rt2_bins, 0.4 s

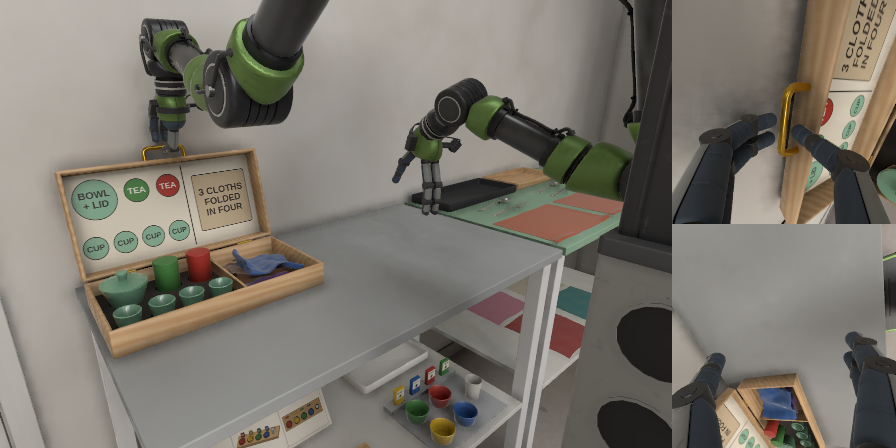R 439 -203 1047, 26 0 -97, -93 26 -25, 126, tips 0 -75 145, 12 74 147, -12 74 147. L 824 211 1159, 72 0 -70, -70 -1 -72, 16, tips 0 17 145, 12 -16 146, -12 -17 146. Base. Camera -186 505 1290, 75 -58 -32, -62 -79 -1

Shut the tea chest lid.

0 128 128 128 128 128 128 0 128 128 128 128 128 128 128 128 128 134 127 122 129 132 128 221 128 128 128 128 128 128 128 128 128 128 128 128
